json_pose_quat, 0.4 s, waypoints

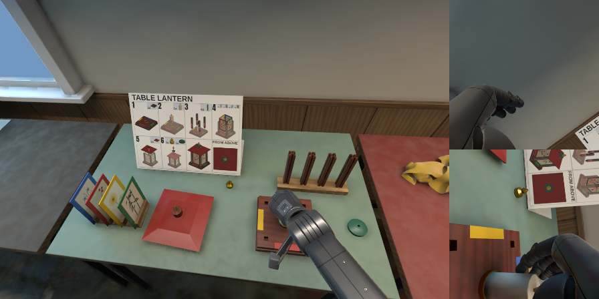R 396 -515 91, 21 -43 -88, 86 50 -3, 31, tips 14 28 126, 24 73 126, 3 75 124, -12 85 122, -27 87 110. L 548 63 586, 47 -17 -87, -81 30 -50, 96, tips 15 12 123, 21 -106 124, 4 -106 125, -13 -107 122, -28 -104 102. Base. Camera 101 -330 750, 66 -4 -75, -13 -99 -6
{"right": {"position": [0.396, -0.515, 0.091], "rotation": [0.205, 0.480, 0.842, -0.136], "gripper": 0.031, "thumb": [0.014, 0.028, 0.126], "index": [0.024, 0.073, 0.126], "middle": [0.003, 0.075, 0.124], "ring": [-0.012, 0.085, 0.122], "little": [-0.027, 0.087, 0.110]}, "left": {"position": [0.548, 0.063, 0.586], "rotation": [0.149, -0.553, 0.792, -0.210], "gripper": 0.096, "thumb": [0.015, 0.012, 0.123], "index": [0.021, -0.106, 0.124], "middle": [0.004, -0.106, 0.125], "ring": [-0.013, -0.107, 0.122], "little": [-0.028, -0.104, 0.102]}, "base": [0.000, 0.000, 0.000]}

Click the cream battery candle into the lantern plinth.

{"right": {"position": [0.395, -0.515, 0.091], "rotation": [0.204, 0.480, 0.842, -0.136], "gripper": 0.016, "thumb": [0.016, 0.043, 0.122], "index": [0.023, 0.067, 0.124], "middle": [0.004, 0.068, 0.122]}, "left": {"position": [0.547, 0.063, 0.586]}}
